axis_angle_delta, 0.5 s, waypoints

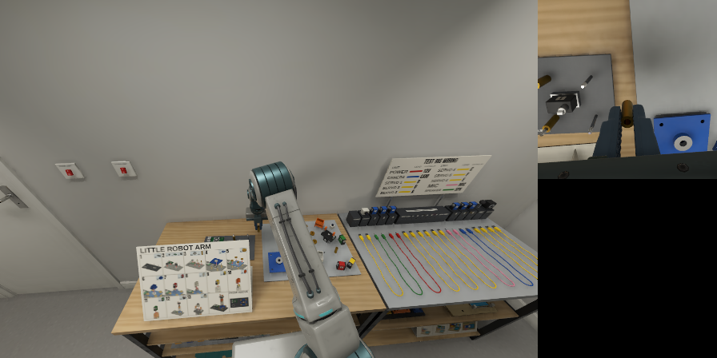R 622 116 137, 0 -1 -100, -5 -100 1, 11. Base. Camera 11 139 858, 81 -10 -57, -12 -99 0

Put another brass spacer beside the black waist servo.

position: 1.9 5.9 -2.3; rotation: 0.09 0.00 -1.00 2.2; gripper: 0.0
base: 0.0 0.0 0.0
